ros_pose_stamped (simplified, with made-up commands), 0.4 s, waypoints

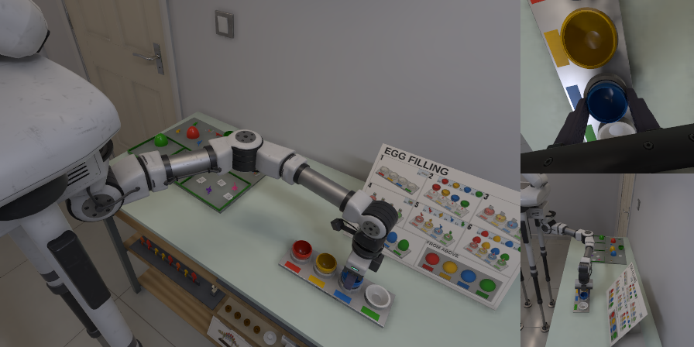R 559 -523 45, 0 0 -100, 100 2 0, 50. Base. Camera 43 -550 761, 64 41 -65, 58 -82 5
pose: {position: {x: 0.5595, y: -0.5230, z: 0.0450}, orientation: {x: -0.701, y: -0.713, z: 0.000, w: 0.002}}
gripper: {position: 0.0497}
base: {forward: 0.0000, left: 0.0000, turn_left: 0.000}

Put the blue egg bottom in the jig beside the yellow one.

pose: {position: {x: 0.5595, y: -0.5230, z: 0.0440}, orientation: {x: -0.701, y: -0.713, z: 0.000, w: 0.001}}
gripper: {position: 0.0648}
base: {forward: -0.0002, left: 0.0002, turn_left: 0.000}
